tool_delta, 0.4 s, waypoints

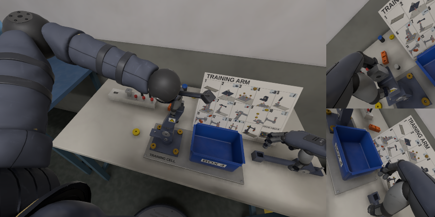R 390 449 188, 0 100 0, -44 0 90, 70, tips 15 4 124, 24 89 126, 7 89 125, -10 40 66, -22 39 59. L 43 390 338, -1 100 0, -27 0 -96, 26, tips 15 -25 124, 23 -66 125, 6 -67 125, -10 -42 56, -22 -42 51. Base. Head 19 48. Camera 650, 0 75 66, 100 0 0

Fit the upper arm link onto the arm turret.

R500500500t500500500i500500500m500500500r500500500l500500500 L501501517500500500485t503471489i498516495m499514495r499500500l501501500 B500500500 E500500
